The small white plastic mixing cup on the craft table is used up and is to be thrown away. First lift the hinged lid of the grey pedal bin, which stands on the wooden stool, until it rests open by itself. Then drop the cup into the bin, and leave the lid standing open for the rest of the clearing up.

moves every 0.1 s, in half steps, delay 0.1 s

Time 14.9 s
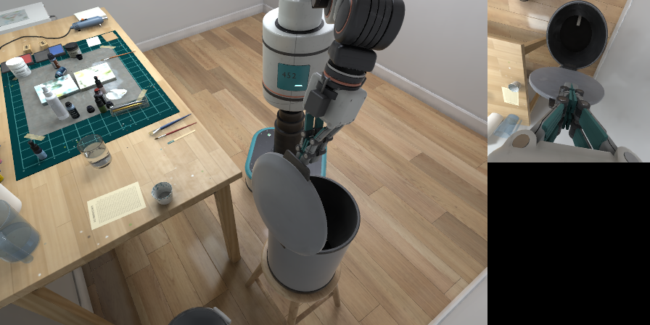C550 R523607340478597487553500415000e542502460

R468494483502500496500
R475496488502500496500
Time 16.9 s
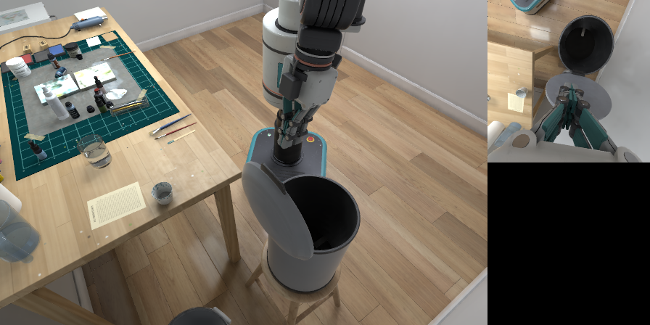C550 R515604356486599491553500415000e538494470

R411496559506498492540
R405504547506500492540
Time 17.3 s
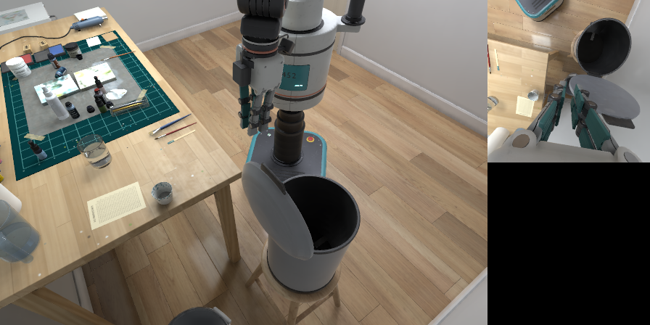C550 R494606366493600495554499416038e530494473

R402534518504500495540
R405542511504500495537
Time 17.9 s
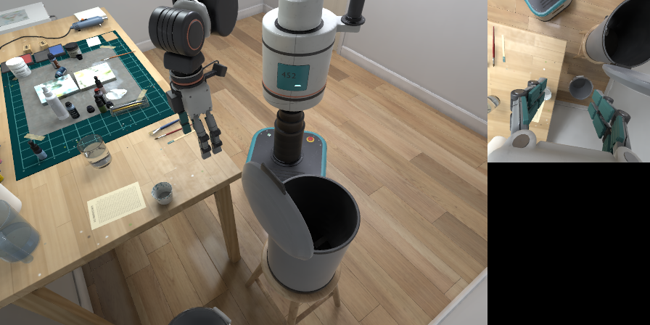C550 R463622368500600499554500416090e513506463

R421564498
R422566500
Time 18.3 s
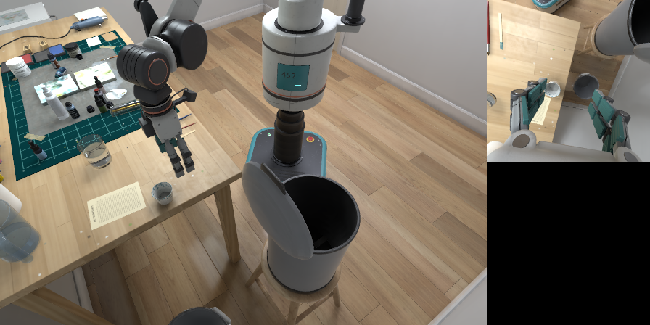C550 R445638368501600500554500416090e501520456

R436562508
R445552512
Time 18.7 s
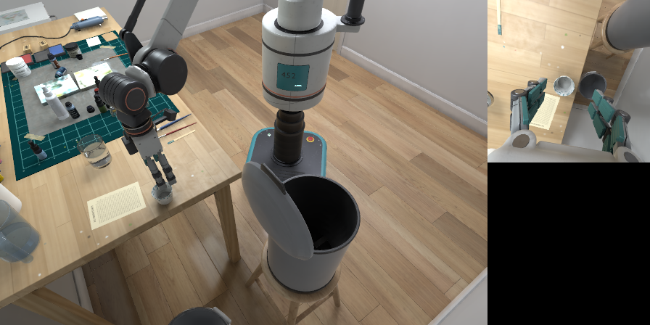C550 R432651370501600501554500416090e493531454

R491510505
hold
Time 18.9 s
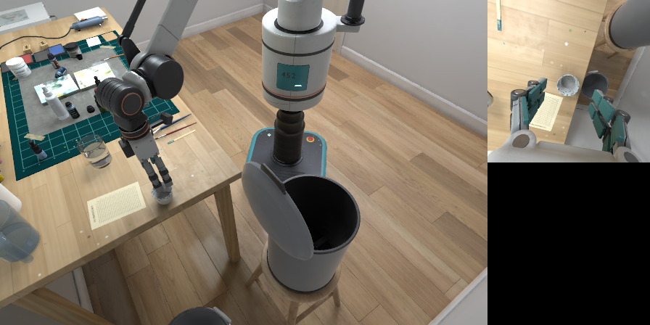C550 R431653370501600500554500416090e492532453

R502496501
hold
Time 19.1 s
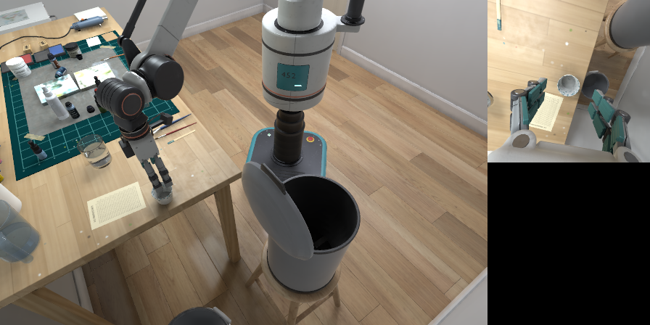C550 R431653370501600500554500416090e492532453

hold
hold
R504496502
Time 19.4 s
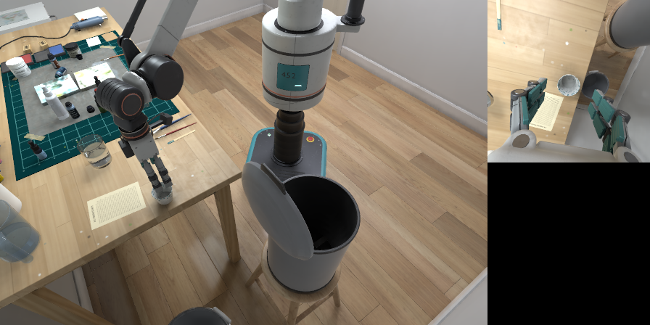C550 R431653370500600500554500416090e492532453

R506496500
hold
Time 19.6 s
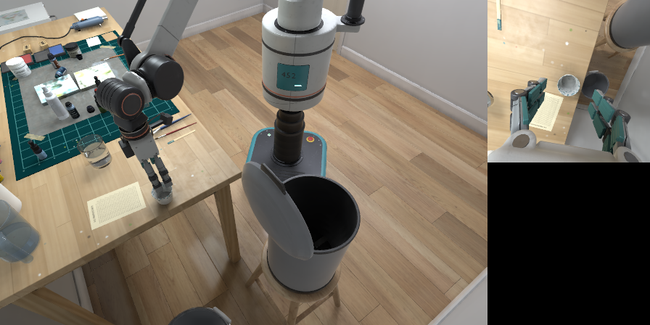C550 R431653370500600500554500416090e492532453

R504496502
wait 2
R500512500
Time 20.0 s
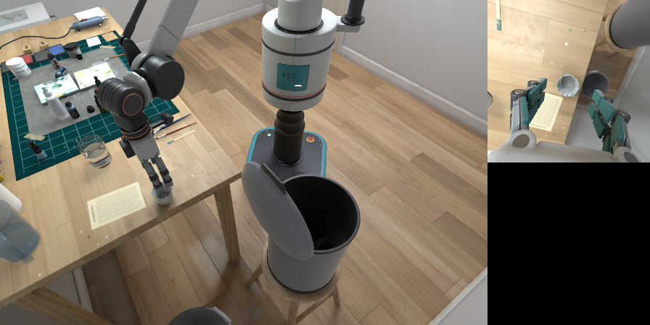C550 R431652370500600500554500416090e492532453

R496530498
R494546498497500501500
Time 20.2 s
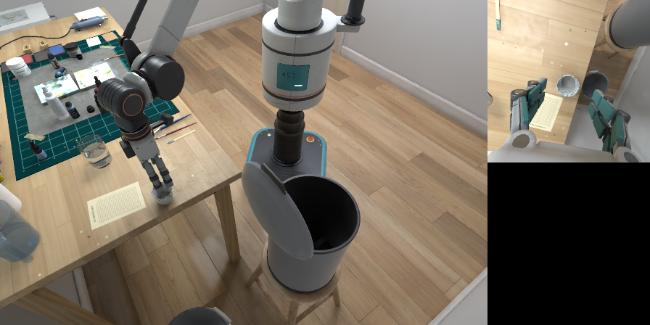C550 R431655370500600500554500416090e491534452

R496556498
R497554501
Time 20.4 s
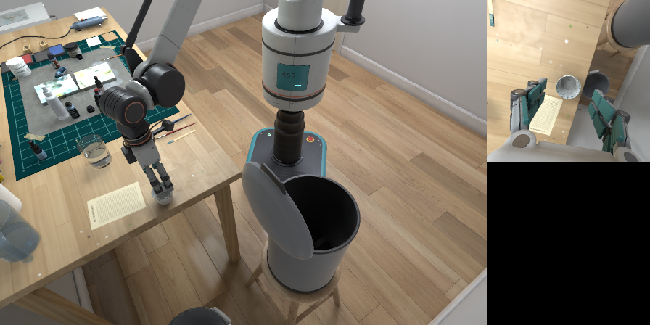C550 R430661369500600499554499416090e490538451

R499546502
R501536503
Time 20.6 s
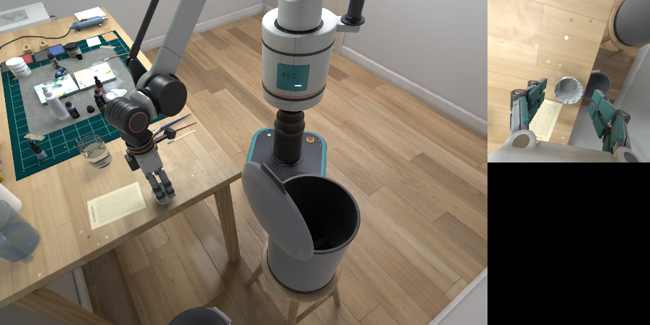C550 R430667369500600499554499416090e489542450

R504526502
R502512501
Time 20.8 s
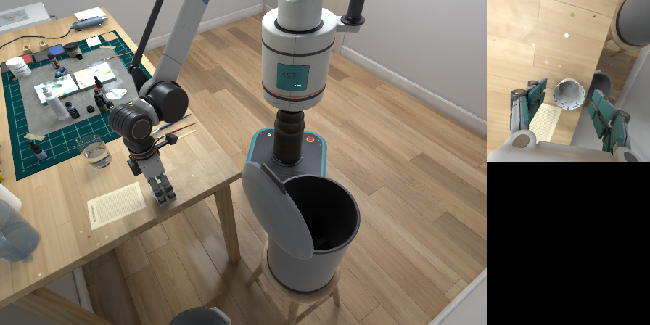C550 R430671369500600499554499416090e488545449

hold
hold
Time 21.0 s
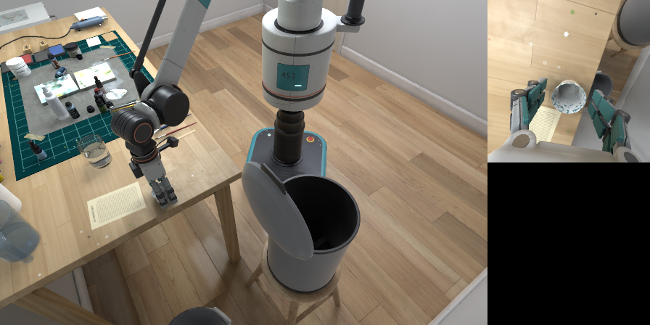C550 R430673369500600499554499416090e488545449

R504496502500502500468
hold
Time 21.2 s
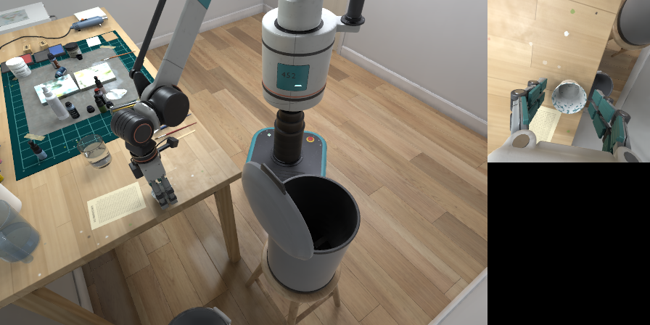C550 R430673369500600499554499416090e488545449

R502496501
hold
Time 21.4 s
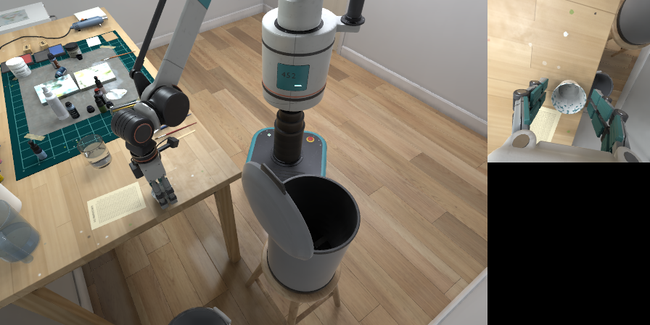C550 R430673369500600499553499415068e488545449

hold
hold
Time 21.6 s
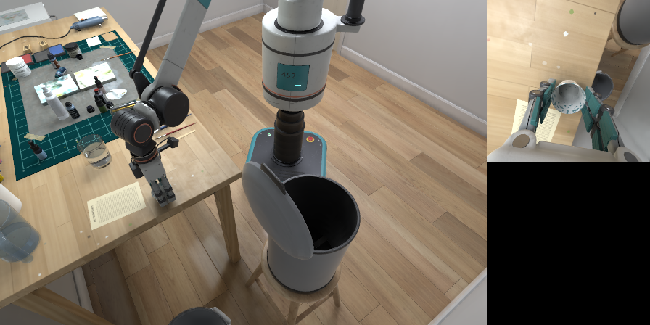C550 R430673369500600499553499416059e488545449

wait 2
R502478501
R504458502
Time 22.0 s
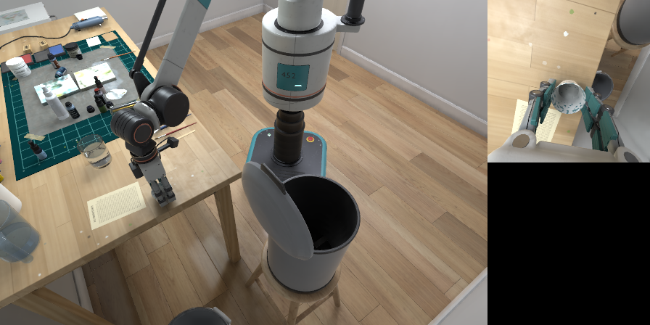C550 R430672369500600499553499416059e488544449

R508440501
R511430500
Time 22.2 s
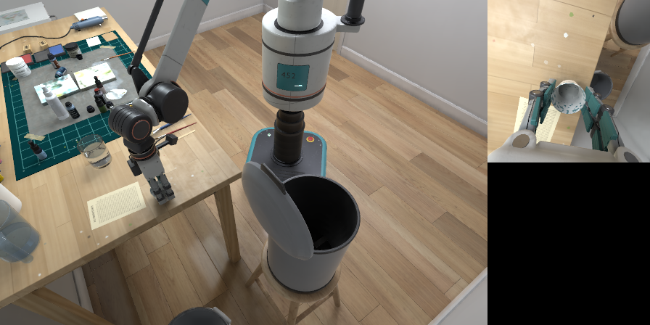C550 R430667369500600499553499415059e490540450

R516436498
R518450499
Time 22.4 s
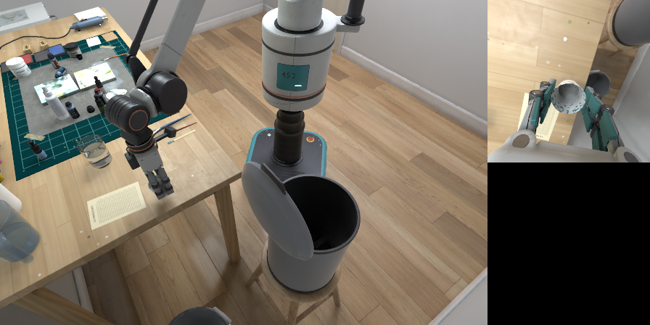C550 R431659369500600499553499415059e491535452

R513472499
R506488500
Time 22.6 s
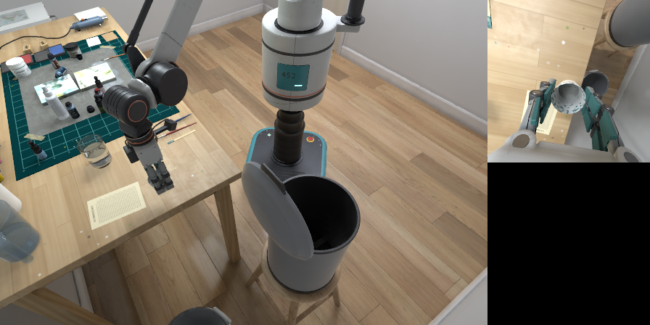C550 R433655369500600499553499415059e493532452

hold
hold
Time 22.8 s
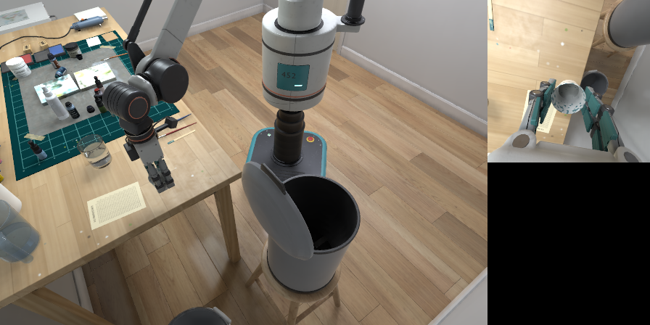C550 R433655369500600499553499415059e493532452

R516488502
R535476504
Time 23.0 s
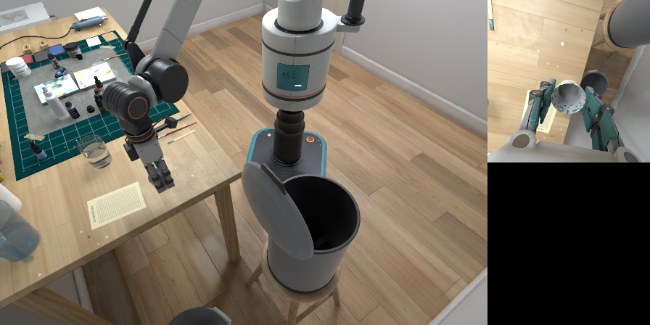C550 R434654369500600499553499415059e493531453

R555464508
R570456514
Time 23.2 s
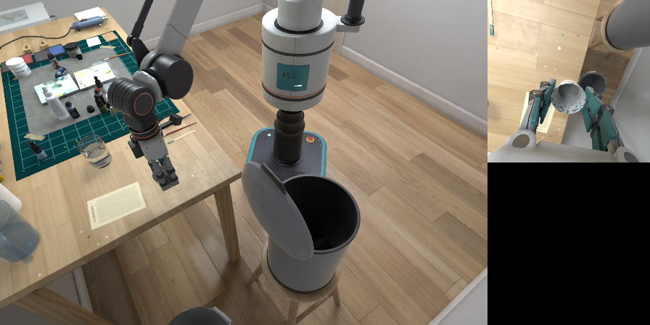C550 R440650369500600499553499415059e497526454

R584452522
R591450526
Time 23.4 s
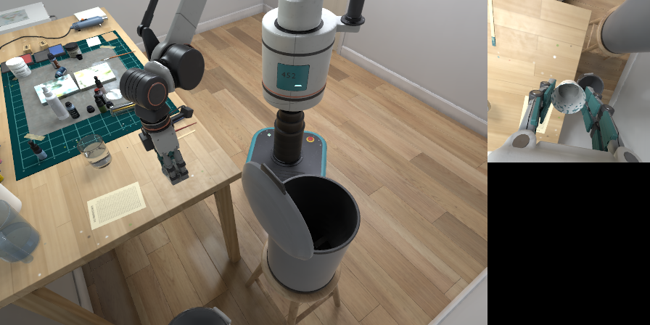C550 R449645372500600499553499415059e502519456

R594452528500498500500
R596458529
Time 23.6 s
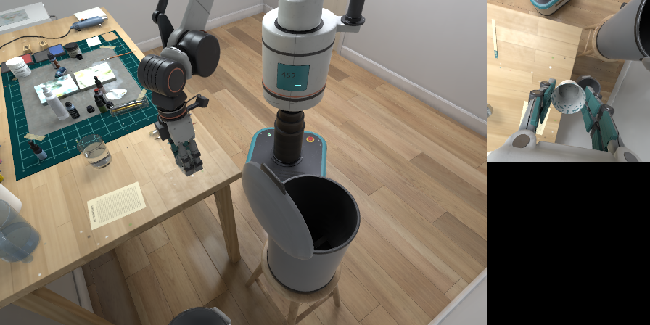C550 R459640375499600499554499416059e508512460

R599462528
R600464526
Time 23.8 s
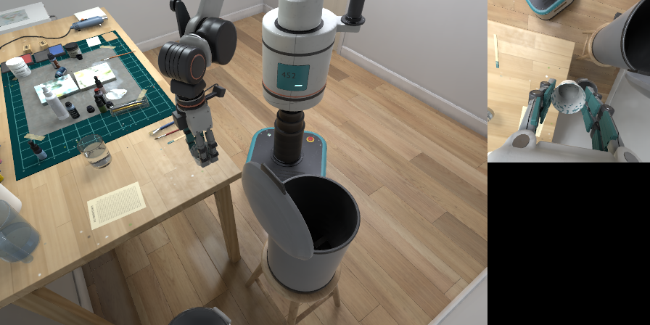C550 R470636378499600499554500416059e514506463

R601470522
R602478514
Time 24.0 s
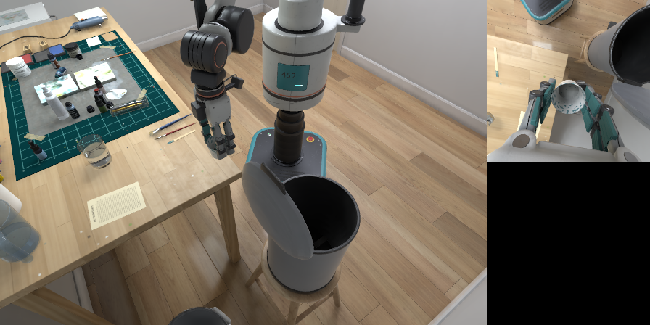C550 R482633380499600499554500416059e520501467

R604488499503500499500
R605496487
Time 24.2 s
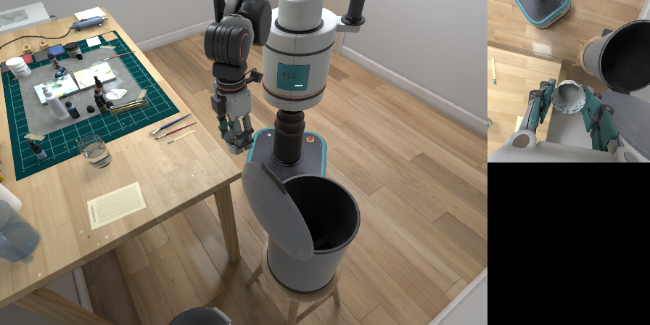C550 R493632380499600500554500416059e525499468

R600506472
R596514462
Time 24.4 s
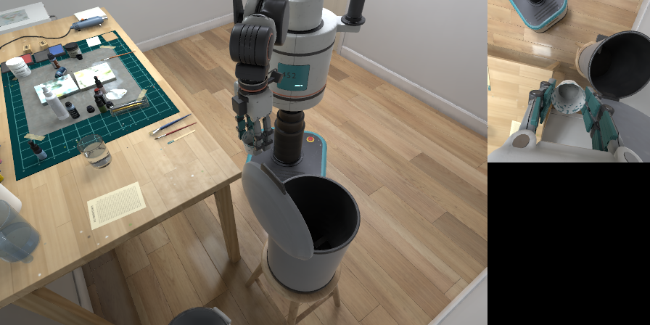C550 R505632378499600500554501416059e529499466

R589524452
R584534448
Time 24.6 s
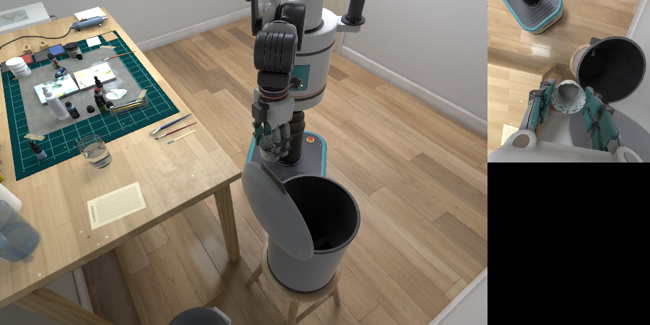C550 R515635372499600500554501416059e533501462

R578542446
R573546443
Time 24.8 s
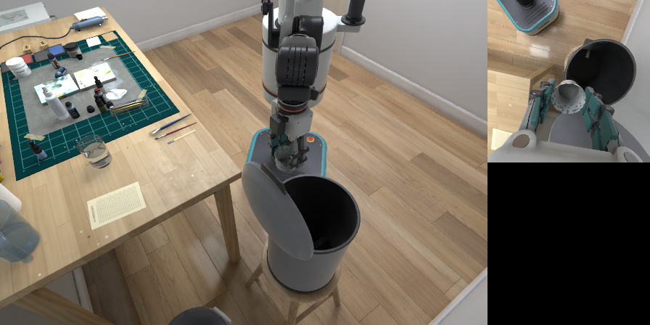C550 R524640366499600501554501416059e537506456

R566554445
R560562449
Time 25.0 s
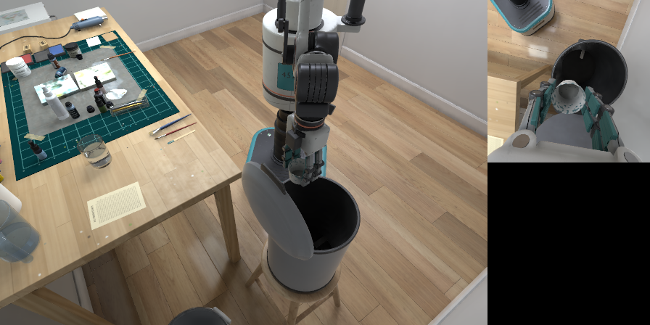C550 R532646359499600501554501416059e540512450

R552568458
R538570470
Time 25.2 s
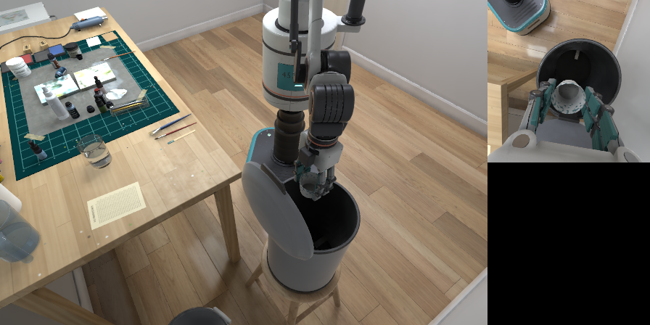C550 R538655354499600501554501416059e542519444

R521568485
R509566495
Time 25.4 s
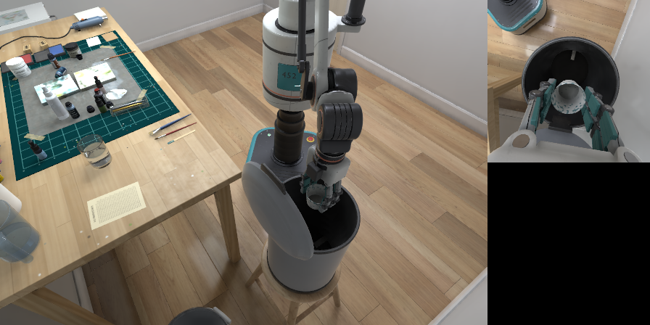C550 R541663352499600501554501416059e544525440

R502570501
R499572502
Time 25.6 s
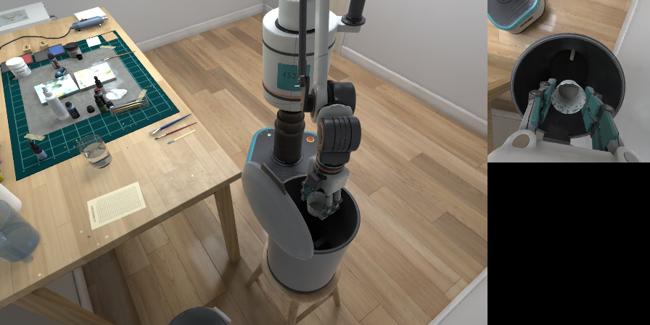C550 R541671352499600500554501416059e544531436

R499556502
R499536502
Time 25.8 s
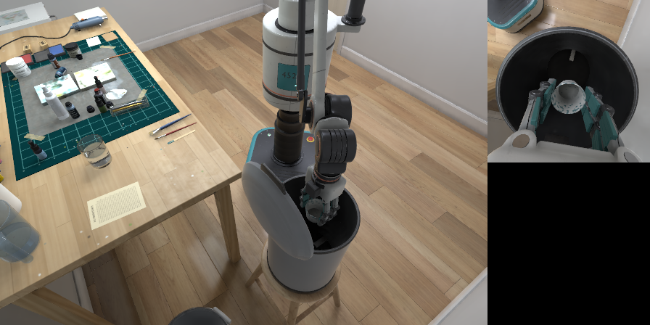C550 R541678352500600500554500416059e544536434

R498516504
hold
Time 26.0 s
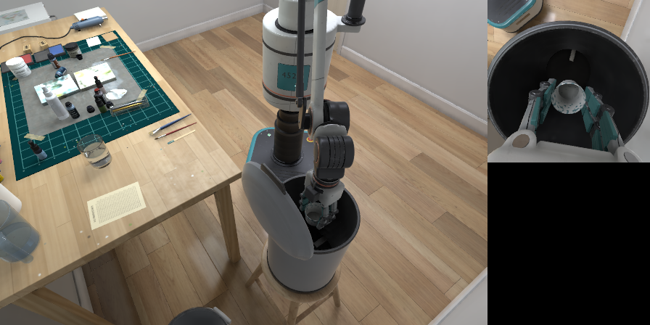C550 R541681352500600500554500416059e544538433

hold
hold
hold
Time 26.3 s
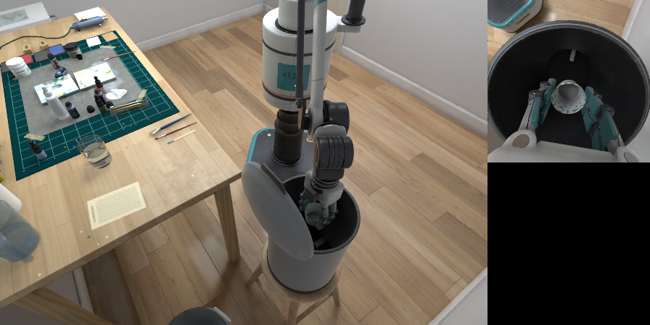C550 R541681352500600500554500416059e544538433

hold
R497496501
R496496500
hold
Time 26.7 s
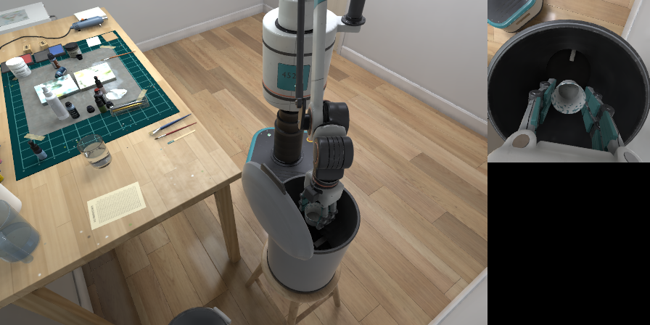C550 R541681352500600500554500416059e543538433

hold
hold
R498498504500500500529
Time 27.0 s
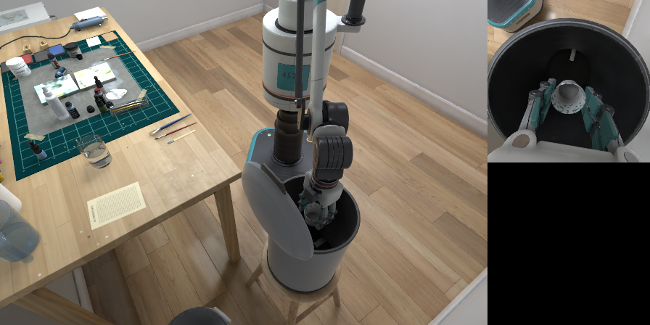C550 R541681352500600500554500416059e543538433

hold
R499496502
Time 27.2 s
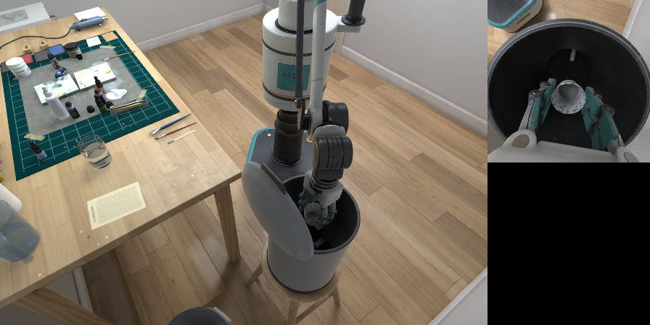C550 R541681352500600500554501416072e543538433

hold
hold
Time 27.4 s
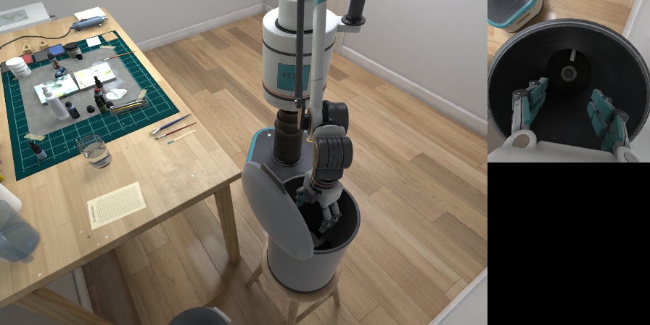C550 R541681352500600500554501416088e543538433

hold
R499490502
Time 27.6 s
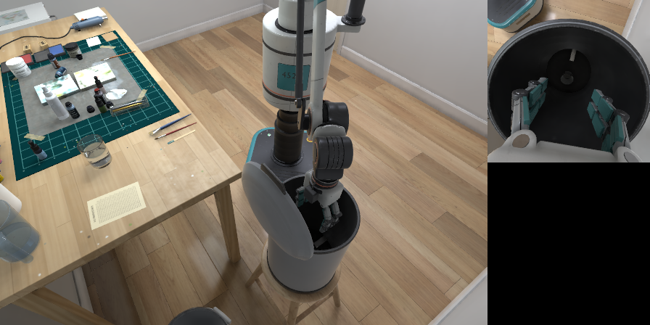C550 R541681352500600500554501416088e543538433

R499474502
R499456502
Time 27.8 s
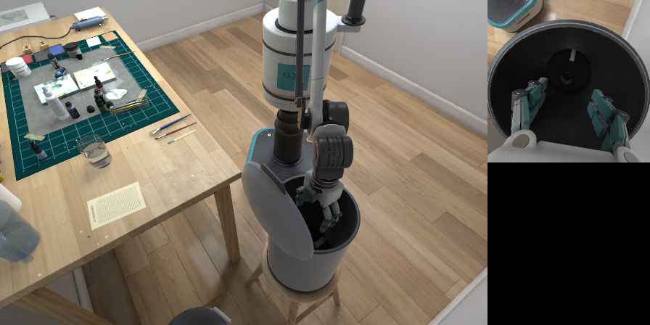C550 R541678352500600500554501416088e543536433

R498438504
R502422505498500499532
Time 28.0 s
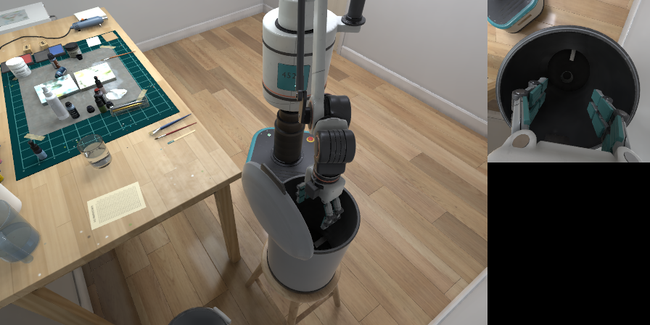C550 R541672352500600500554501416088e544531436

R506410507
R514408512
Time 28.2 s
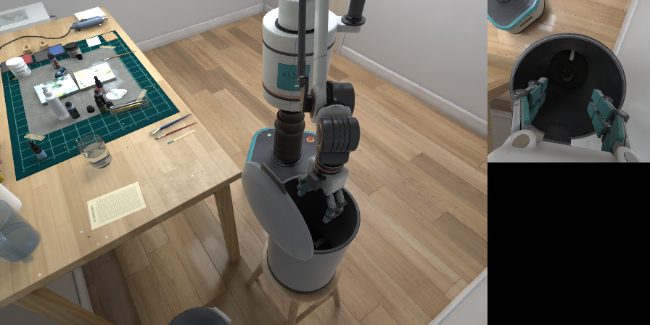C550 R542662353500600500554500416090e544524440

R524410516
R528418520
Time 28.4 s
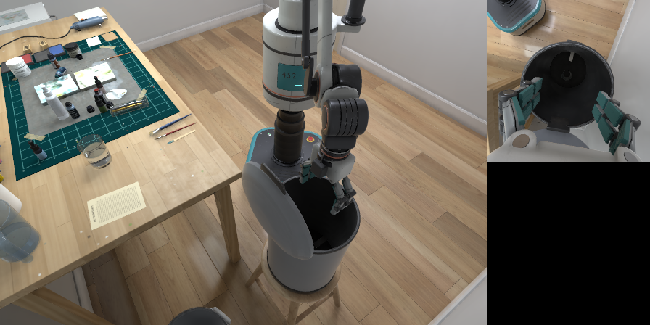C550 R544652354500600500554500416118e545517445

R528430520
R525446519
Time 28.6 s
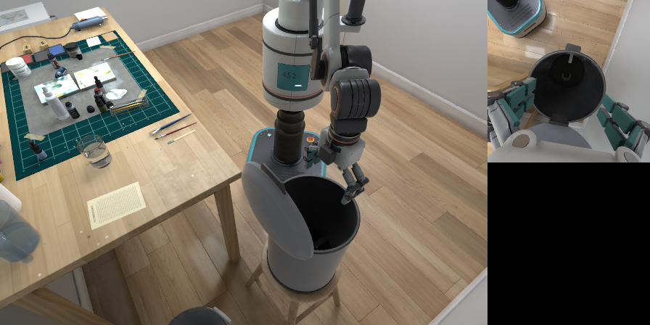C550 R548644356500600500554500416120e547512450

R516462513
R508478507
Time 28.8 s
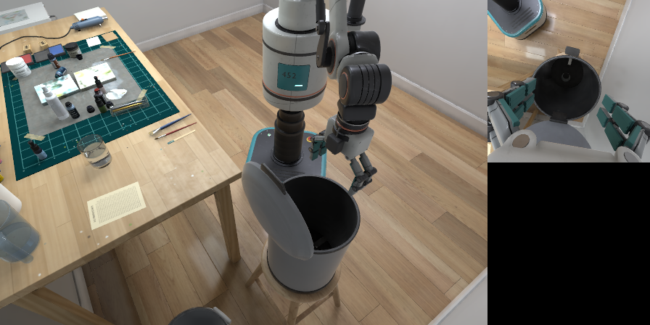C550 R550640358500600500554500416120e548509452

R503490503
hold
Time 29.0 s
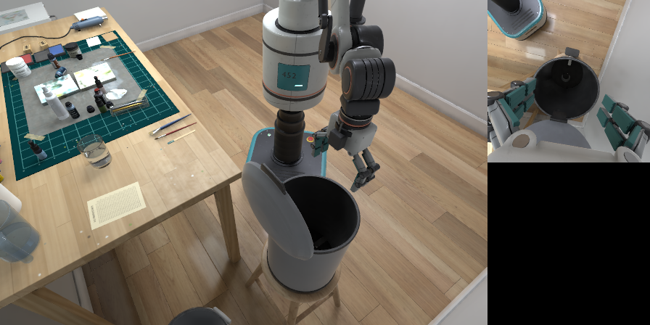C550 R550639358500600500554500416120e548508453

hold
hold
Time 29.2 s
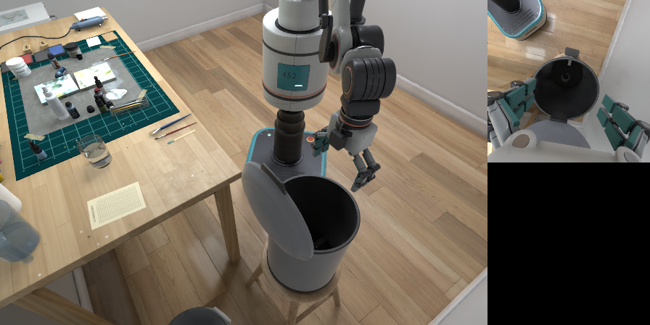C550 R550639358500600500554500416120e548508453

hold
hold
